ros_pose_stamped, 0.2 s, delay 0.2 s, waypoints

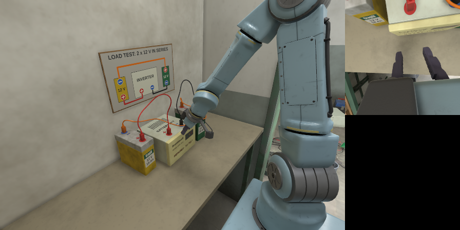R 455 -28 204, 49 8 -87, 16 -99 0, 40. Base. Camera 66 428 576, 63 -64 -44, -73 -68 -6
pose: {position: {x: 0.4552, y: -0.0283, z: 0.2045}, orientation: {x: -0.963, y: -0.078, z: -0.256, w: 0.023}}
gripper: {position: 0.0398}
base: {forward: 0.0000, left: 0.0000, turn_left: 0.000}

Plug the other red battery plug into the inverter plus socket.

finished: true
